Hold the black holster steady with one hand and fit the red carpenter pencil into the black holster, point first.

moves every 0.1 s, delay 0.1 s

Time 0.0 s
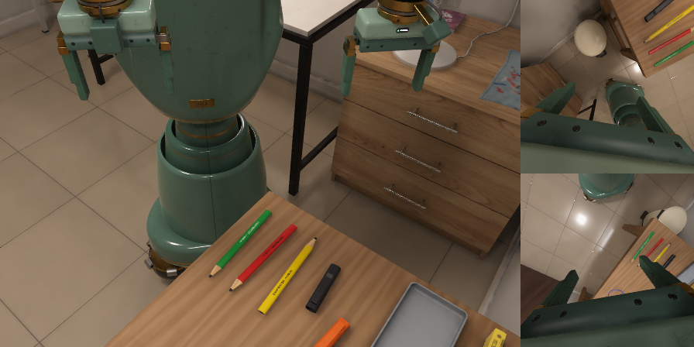C545 R454593384500600500599500512110e385549400 L551606402501600501401501489110e599573452

hold
R500503500 L500503500
R500510499e500507498 L500510499e501503500
R500519499501500500500e499514495 L500519499501500500500e503509499
R500526499e498520493 L500526499e503517499
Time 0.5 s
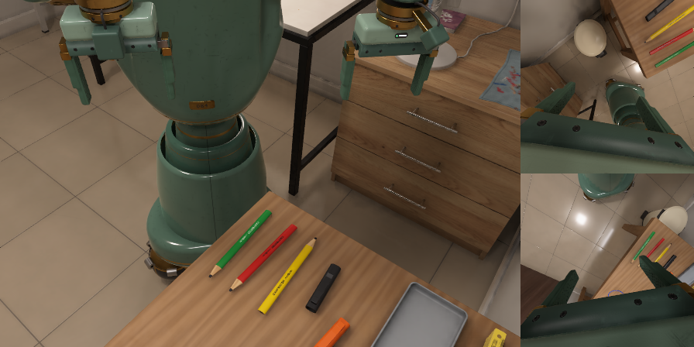C545 R455596384499600501599500512110e385550400 L551609402501600501401501489110e599574452

R500525499e498520493 L499525499e503518499
R500522501e498520493 L499522501e503519499
R500520502e498520492 L500520502e504519498
R500516501e498518493 L500517502e504517499
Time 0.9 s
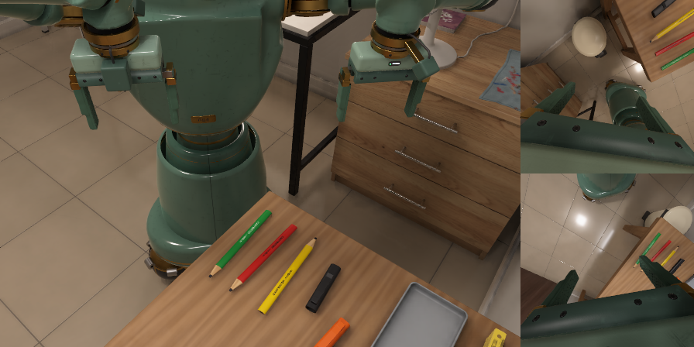C545 R455607383499600501599500512110e384559397 L551620402501600502401501489110e601581451

R500510503499500500500e499514495 L500510502499500500500e503515499
R499502503 L499503502
hold
hold
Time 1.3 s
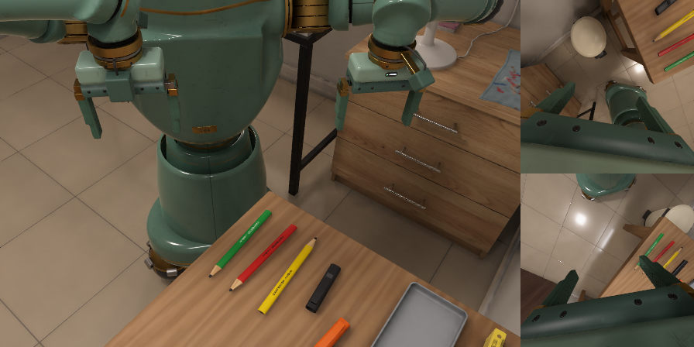C545 R454610383500600500599500512110e383564395 L551623402501600501401501489110e602587451

L500500501
hold
R502502500500502500495 L499501498500501500496
R506504500501507500500 L497503493499503501500
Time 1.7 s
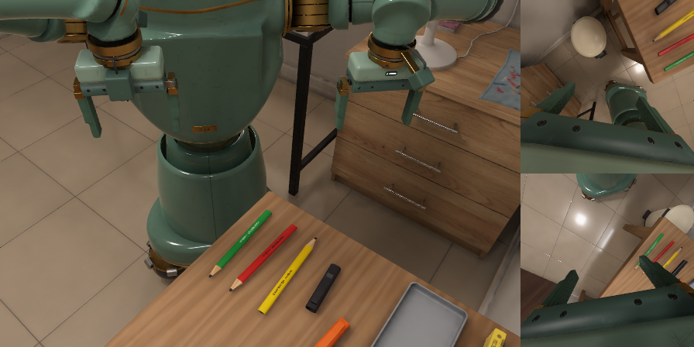C545 R455610384499600500599500511105e383564395 L551623402501600501401501490106e601587451

R513508498502515499488 L494508485498506501489
R522515496503524499500 L490514474497509500500
R528520494503532499485 L486518464496513500486
R533523493504538499500 L484521457496516500500
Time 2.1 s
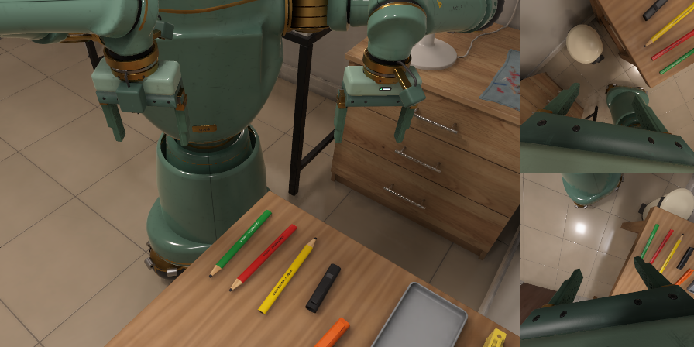C545 R463616382501600504598500478078e391568390 L547629391500600497400500503081e599589442

R536524493504542498486 L482523454495517501486
R537525494503543497500 L482524453494517501500
R537525494503543496485 L482524452494517501486
R537525494503542496500 L481523452494518501500
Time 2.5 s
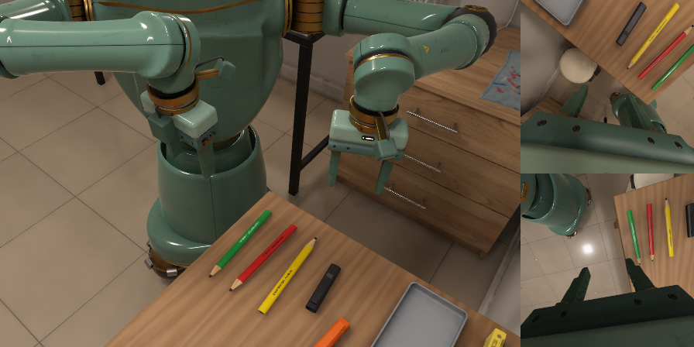C545 R479627379507599507566501425049e403578385 L539639372497600492404500528053e591597428

R535524493502541496488 L482523454494517502489
R533522494501538496500 L484521458494516502500
R528518495500533496495 L486517465495513502496
R520513497500524496500 L490512474496509501500
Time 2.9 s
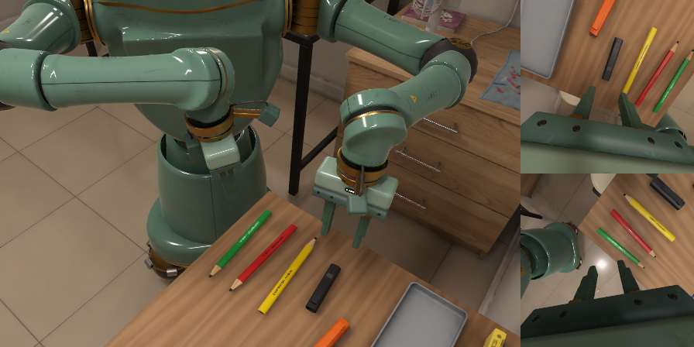C545 R491635377514599505523501403032e410585383 L533648356492599488412499547038e584603419

R512508498499515497500 L494507484497506501500
R506503499 L497502493
hold
R500499501500500500500
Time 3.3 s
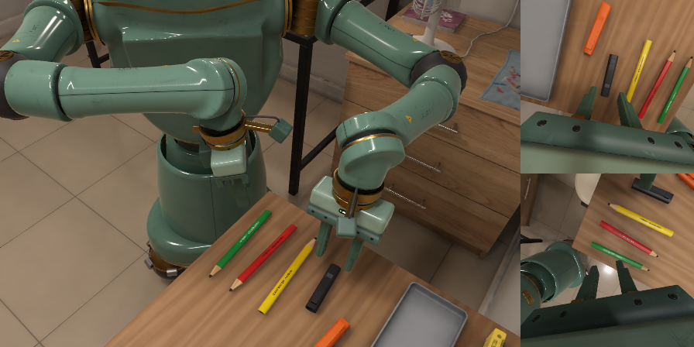C545 R496639376517598501504500400032e414589383 L531651350490599486416499553038e580607415

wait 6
L500499501
hold
hold
L499505500500500500497
L499513500
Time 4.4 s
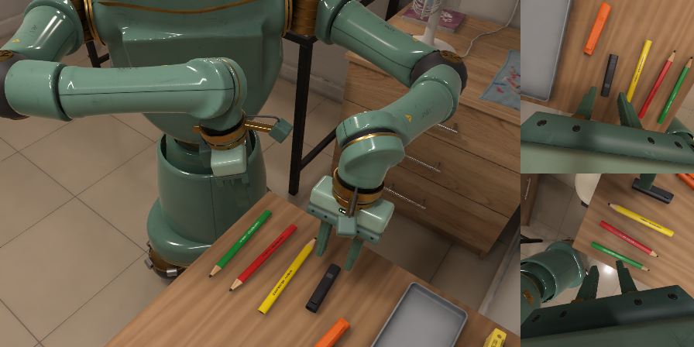C545 R496638376517599501504500400032e414589383 L531651350490598485415500553038e580607415

L499522499500501500500
L500525498500501499497
L500523499
L499516500
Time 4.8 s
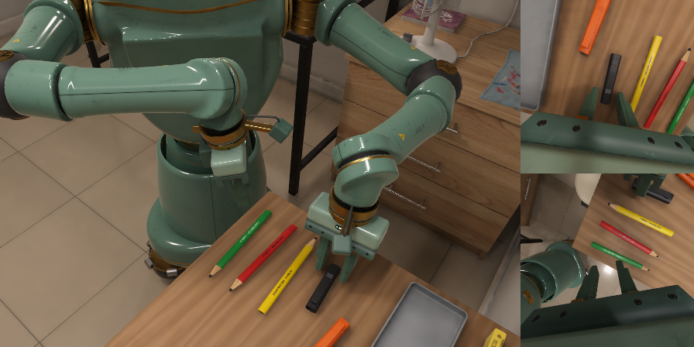C545 R496638376517599501504500400032e414589383 L530661349491599486416500554032e579613415

L499509501
L500504501
hold
hold
L500501500500500500496
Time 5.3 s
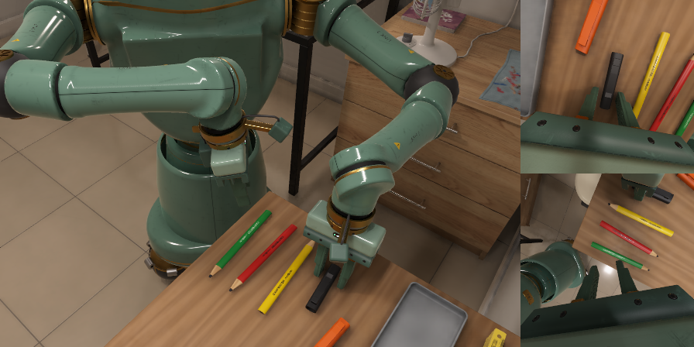C545 R496638376517599501504500400032e414589383 L530663349491599486416500554032e579614416

hold
L500501500500500500496
hold
L500501501500500500496
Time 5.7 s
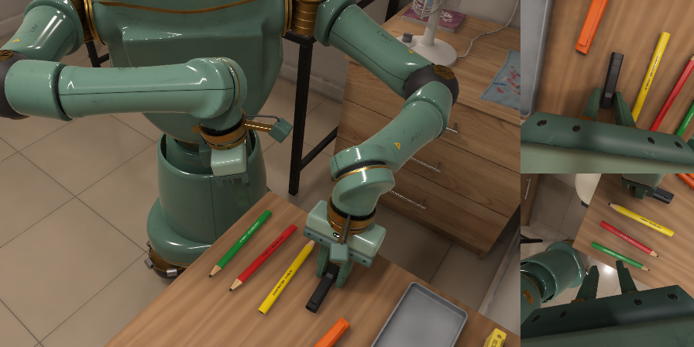C545 R496638376517599501504500400032e414589383 L530663349491599486416500554025e579614416

hold
L500501501500500500496
hold
L500501500500500500496
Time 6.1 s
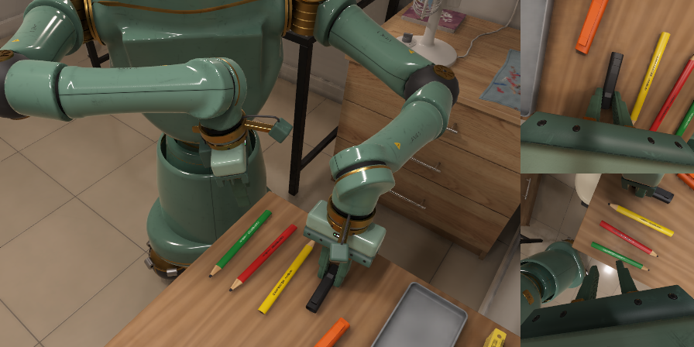C545 R496638376517599501504500400032e414589383 L530663349491599486416500554019e579614416

hold
L500501500500500500496
L500501501500500500505
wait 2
R501500500500506500500 L500494501500501500490
R503502500500513500500 L501486501
R506503500500522500500 L506476505500504500500
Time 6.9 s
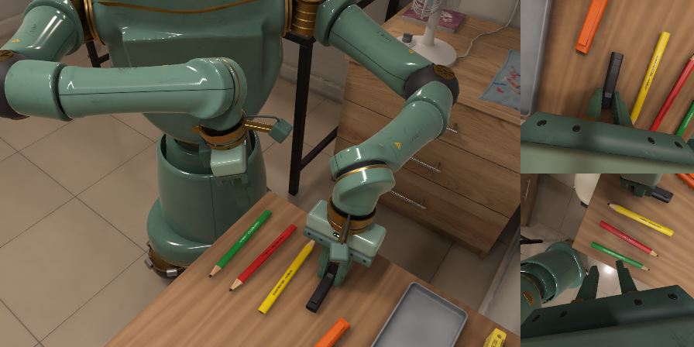C545 R496639376517599500501500400032e414590383 L530663349491599486416500555018e579614416

R508505500500531500500 L514474511500510500500
R510506499500538500500 L528480520500518500500
R511507499500541500500e516508501 L539490528500526500500
R512507498500543500500e519508502 L545497532500530500500
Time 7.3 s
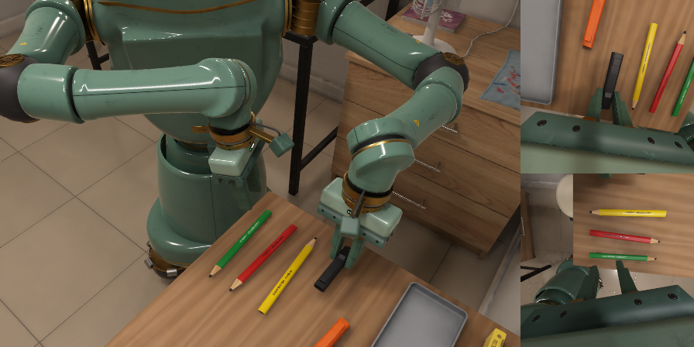C545 R499641375516599494459500409032e418591383 L537654353489598487425500566018e584610420

R512507498500543500500e521507503 L544500531501529500500
R511507498499543500500 L536500525501523500500
R511507498499543500500 L524500517500516500500
R511507498500543500500 L512500509500508499500
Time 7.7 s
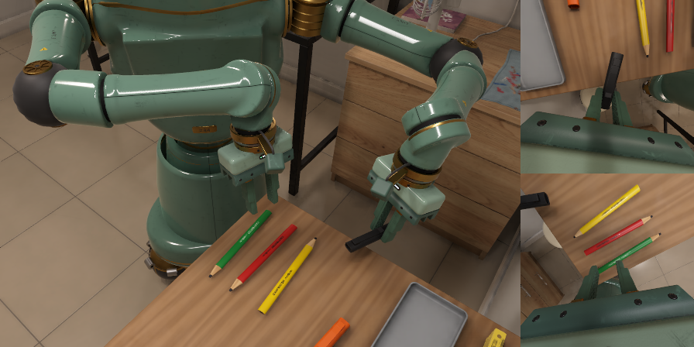C545 R504645374507599484409500458032e429595385 L555653366483598493459500591018e596611436

R511507499500543500500
R510508498500543500500
R510508498500542500500
R510507498499539500500
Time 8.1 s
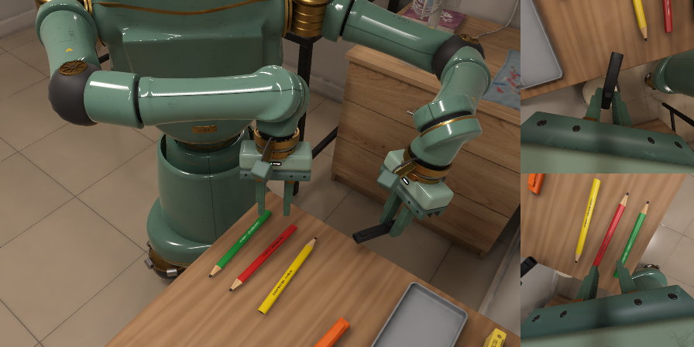C545 R509647373498599483401500512032e437596388 L557653367484598494463500593018e596611437

R509505499499535500500
R507504500500526500500
R505503500500517500500
R502501500499509500500
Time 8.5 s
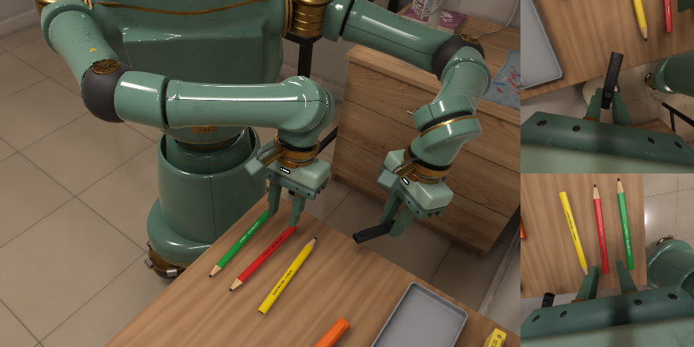C545 R513650373489599487421499561032e448599393 L557653367484598494463500593018e596611437

hold
hold
hold
hold
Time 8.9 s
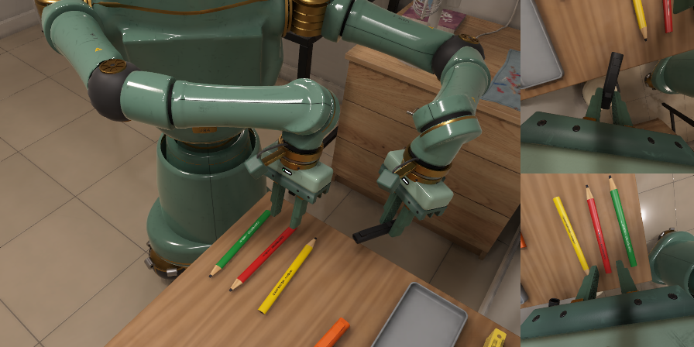C545 R513651373488598487424500565032e448599393 L557653367484598494463500593018e596611437

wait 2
R500508500500499500497
R501518499500499500495
R501524499
R501523500
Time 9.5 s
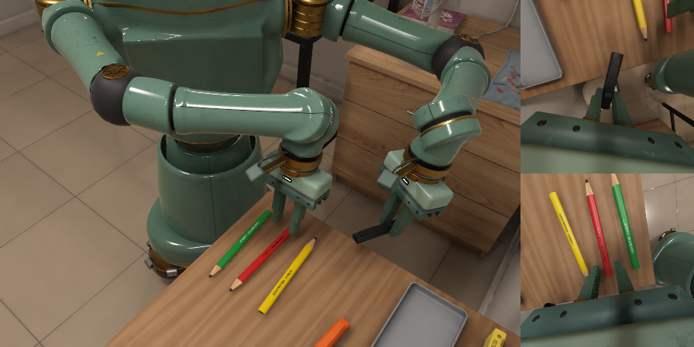C545 R513656372488598487424500564027e448601393 L557653367484598494463500593018e596611437

R500516500
R500508500
R500503501e499507500
hold
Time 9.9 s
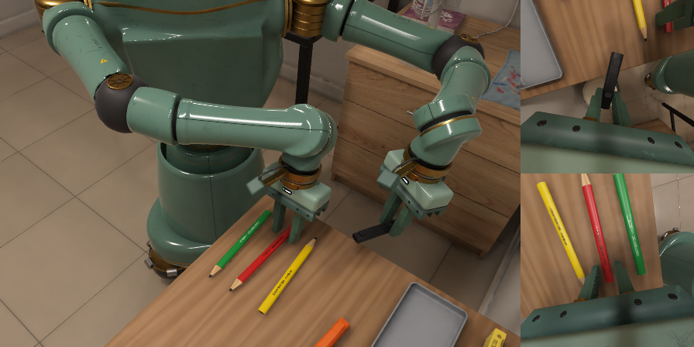C545 R514661372488598486424500564027e449606393 L557653368484598494463500593018e596611437

R500502501501500500496
hold
R500502500500500499496
hold
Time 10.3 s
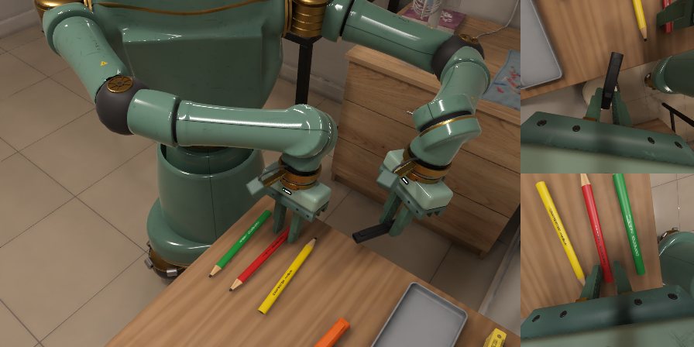C545 R513661372488598487424499565020e449606393 L557653368484598494463500593018e596611436

R500502500500500500496
hold
R501502499499500500496
hold
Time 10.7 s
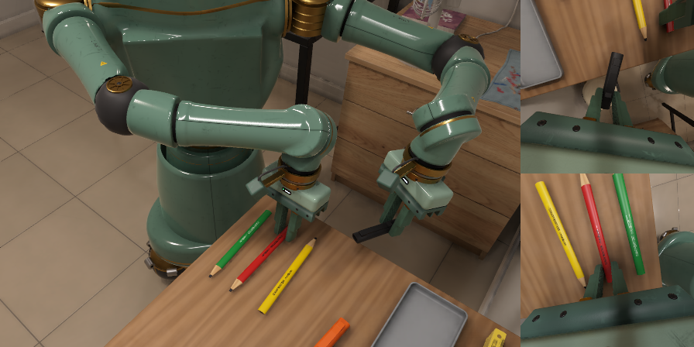C545 R513661372488598487424499564014e449606393 L557653368484598494463500593018e596611437

R500502500500500500496
hold
R501502500500500500496
hold
hold
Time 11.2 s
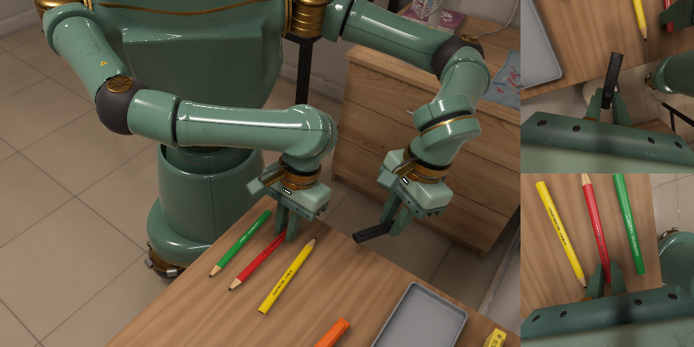C545 R514661372488598487424499565013e449606393 L557653368484598494463500593018e596611436

R500496500500500499490
R499489499500498499500
R496481497500493500500
R492478494499486500500 L499498501
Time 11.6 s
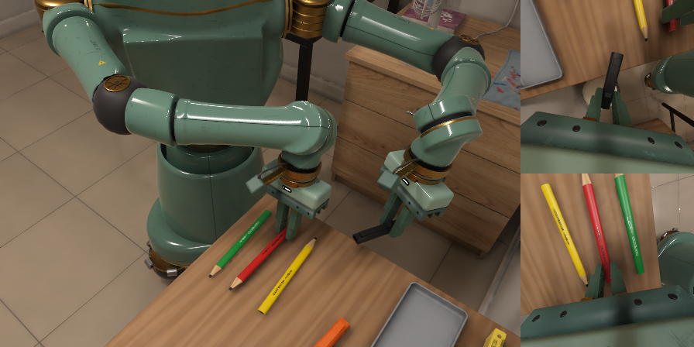C545 R513658371489599487422500563013e448605393 L557653367484598494463500593018e596611437

R486484488500476500500 L493499498
R481491484500467500500 L484500494
R479496481500462500500 L472500489
R478497480500460500500 L462499485
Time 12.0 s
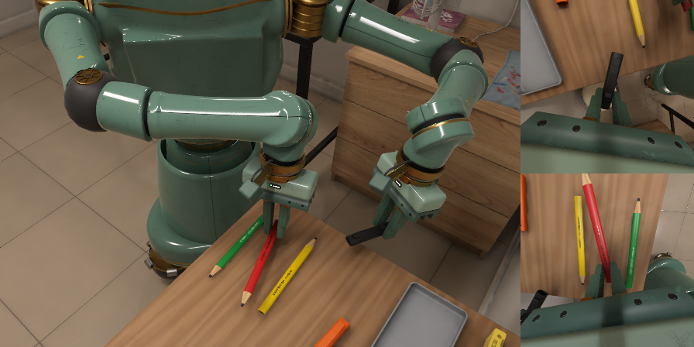C545 R507653366496598483404500528013e440600388 L553653366484599494463500593018e595611434

R477498480500460500500 L458499483
R477498480500460500500 L459499484
R477498480500459500500 L467499488
R477498481500459500500 L478499493
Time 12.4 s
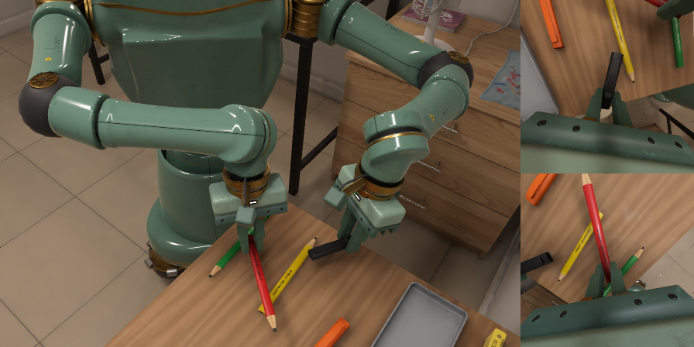C545 R498652357506599484405500469013e426599384 L536653359484599494463500593018e587612422

R477498481499459500500 L490499496
R478498480499459500500 L497499499
R478498480500459500500e482501499
R477498480500459501500e486501499
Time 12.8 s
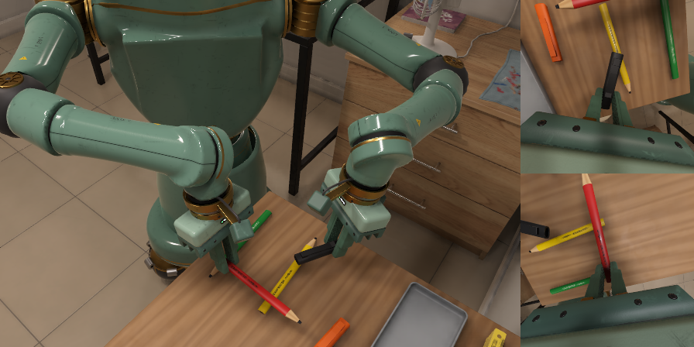C545 R488651348514598490440500420013e414598382 L532653357484599494463500593018e583612419

R477498480500459501500
R477498479499459500500
R478497480499460500500
R481498483499462500500
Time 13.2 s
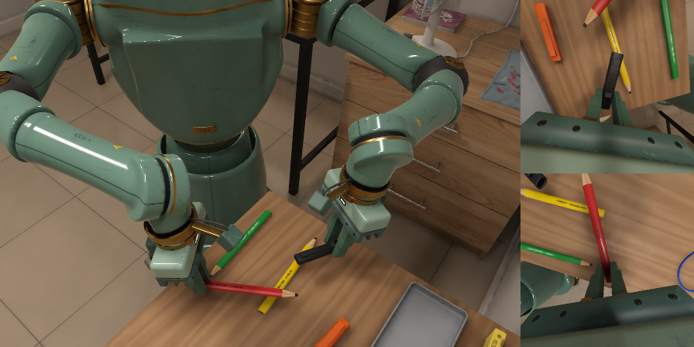C545 R477651338517598501502500400013e409597382 L532653357484598494463500593018e583612419

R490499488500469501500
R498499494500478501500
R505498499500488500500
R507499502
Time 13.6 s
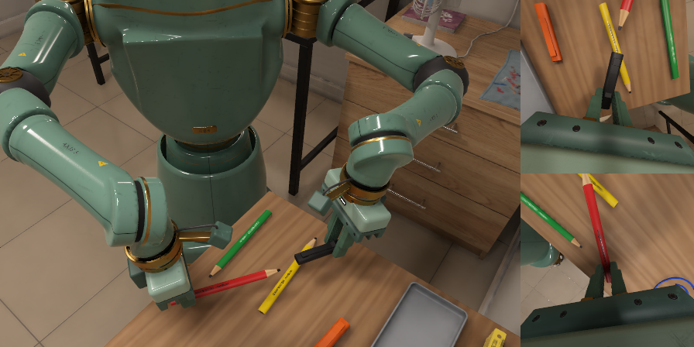C545 R476650335516598506535500406013e413596382 L532653357484598494463500593018e583612419

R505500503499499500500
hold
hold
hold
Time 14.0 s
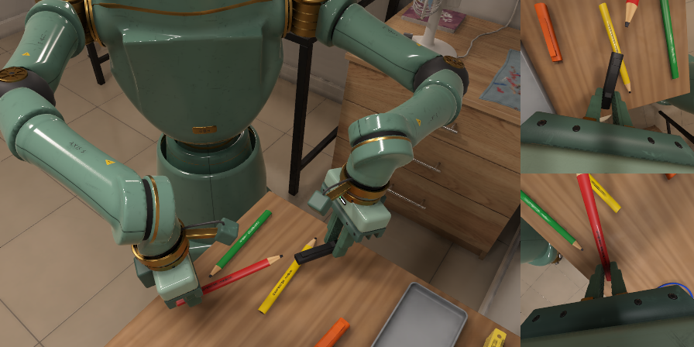C545 R477650336516598506536500407013e415596382 L532653357484598494463500593018e583612419

R500499500
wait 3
R501499501499499502500
R502498502498499505500
R505497503497500509500
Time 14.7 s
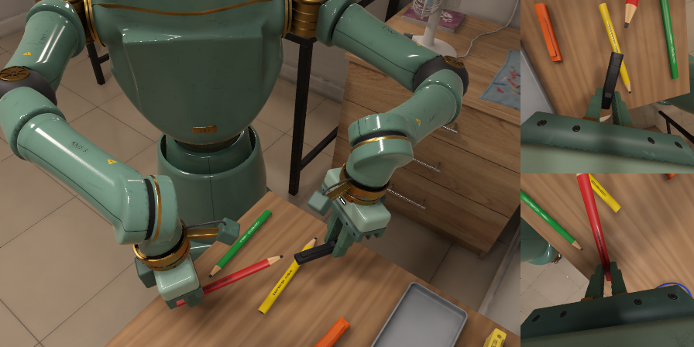C545 R477650336514599505537500407013e416595382 L532653357484598494463500593018e583612419

R506497503496500511500
R505498502496500510500
R503498502497500507500
R501499501498500504500
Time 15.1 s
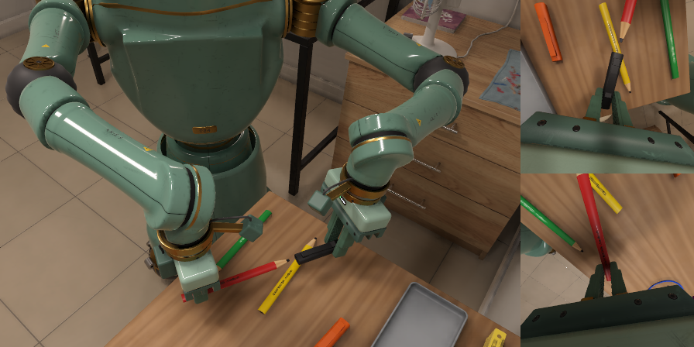C545 R480649336500600500537500407013e424592383 L532653357484598494463500593018e583612419

hold
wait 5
R501500502
R503501503
R506501504500500499500
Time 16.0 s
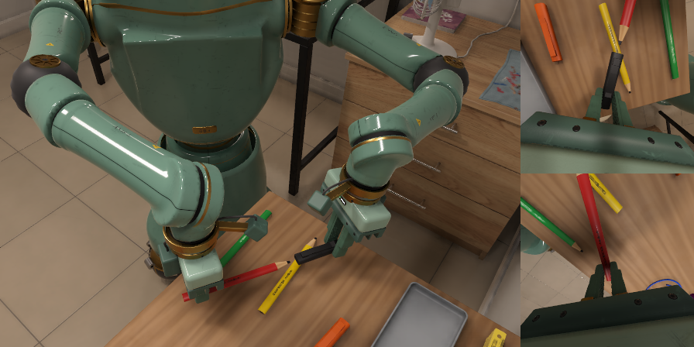C545 R480650337498600499537500407013e425592384 L532653357484598494463500593018e583612419

R508501505
R509500505
R509499504
R507499503
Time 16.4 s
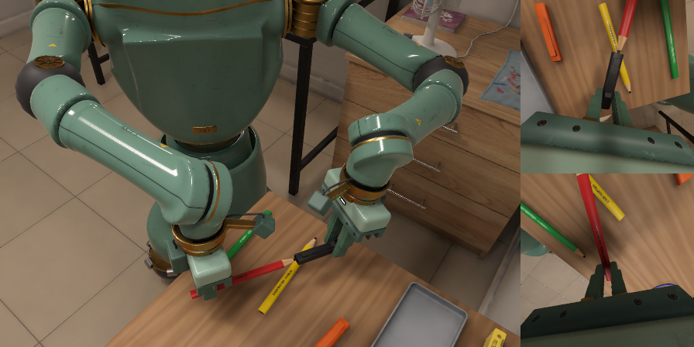C545 R483650338499600499537500407013e427592384 L532653357484598494463500593018e583612419

R505500503
hold
hold
hold
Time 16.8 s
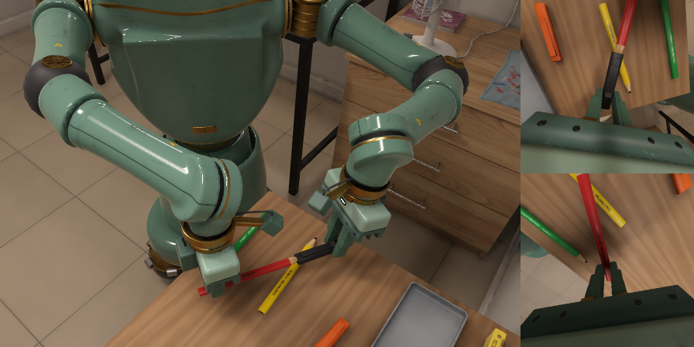C545 R485650339499600499537500407013e429593385 L532653357484598494463500593018e583612419

R504499502
R509499504
R516499507
R521499508
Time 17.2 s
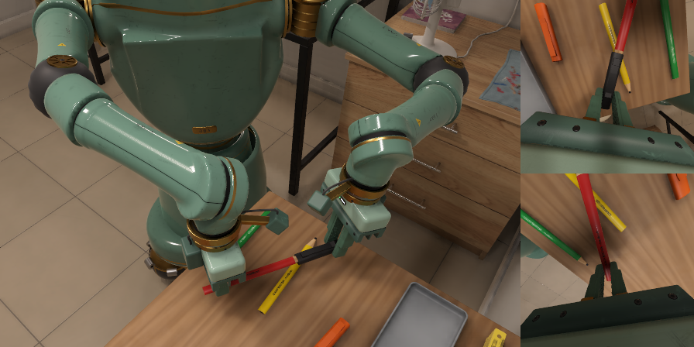C545 R489650341499600499537500407013e433593386 L532653357484598494463500593018e583612419

R522499509
R520499509
R515499506
R509499504
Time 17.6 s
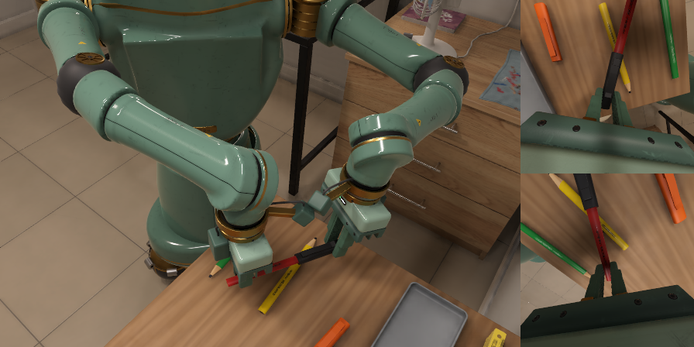C545 R497650344499600499537500407013e439594388 L532653357484598494463500593018e583612419

R504499502
hold
hold
R500499501500500500510
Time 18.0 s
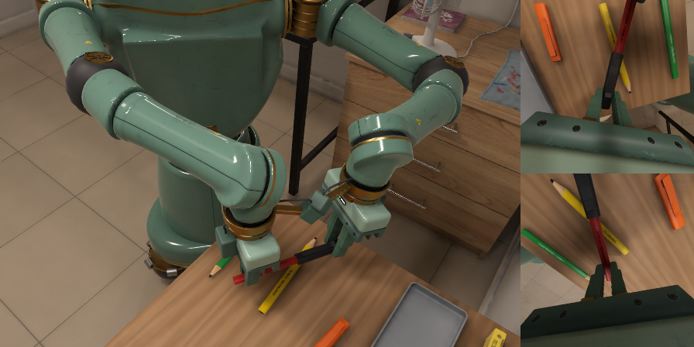C545 R498650344499600499537500407013e442594390 L532653357484598494463500593018e583612419

R500499501500500500509
hold
hold
R499500500501500499500
R499501500502500495500
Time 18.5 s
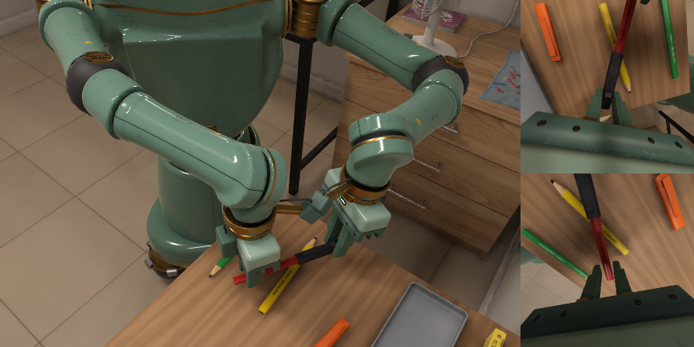C545 R498650344499600500537500407022e442594390 L532653357484598494463500593018e583612419

R500502500504500490500
R500502501505500487500
R500503501505500488500
R499501501503500492500
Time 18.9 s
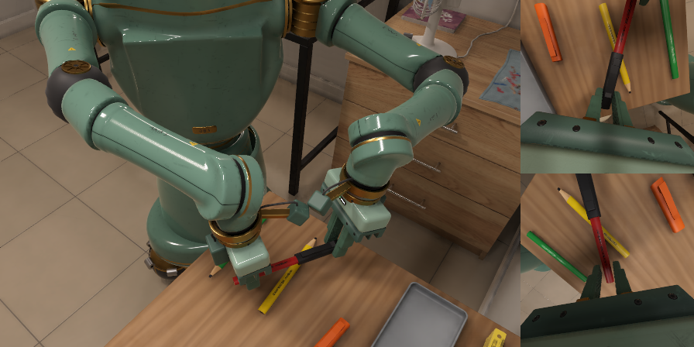C545 R498652344515599506537500407022e433597386 L532653357484598494463500593018e583612419

R500500501
hold
hold
hold
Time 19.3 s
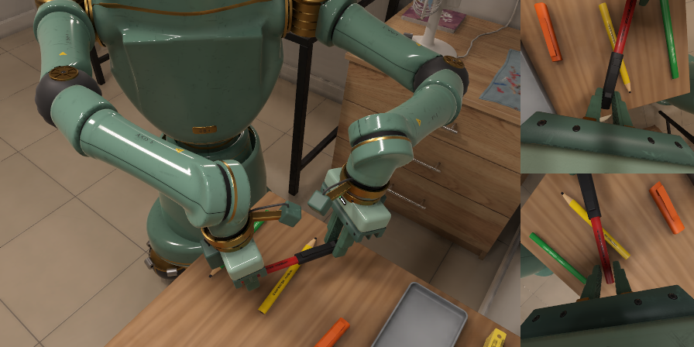C545 R498652344518598507537500407022e431597385 L532653357484598494463500593018e583612419

R499499500500500500496
hold
R500499501500500500496
hold
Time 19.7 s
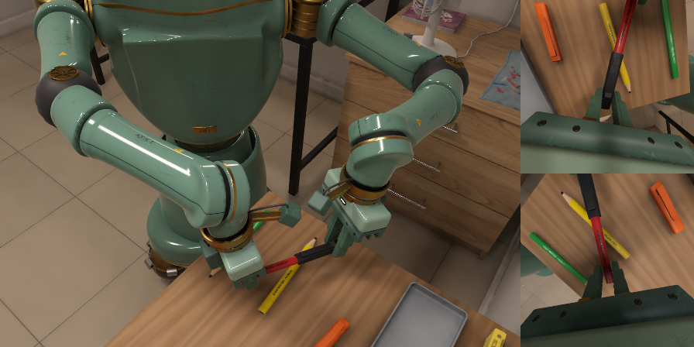C545 R498652344518598507537500407014e431597385 L532653357484598494463500593018e583612419

R500499501500500500496
hold
R500499501500500500496
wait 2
R504499502500500500490
R509499504
